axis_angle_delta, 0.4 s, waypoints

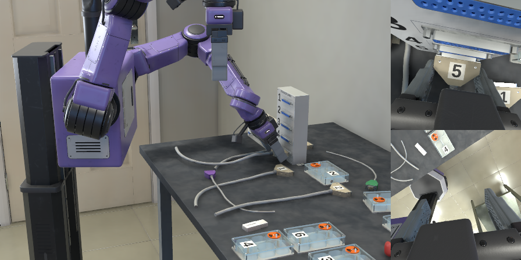R 374 -449 433, 1 0 -100, 0 -100 0, 94. L 556 172 29, 49 18 -85, 35 -94 0, 69. Base. Camera 366 -1638 690, -3 95 -31, 100 3 -1

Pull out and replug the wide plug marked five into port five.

right position: 0.5 0.1 -0.1; rotation: -0.25 0.97 -0.01 0.3
left position: 0.2 0.1 -0.1; rotation: -0.48 0.88 -0.01 0.8; gripper: 5.9
base: 0.0 0.0 0.0
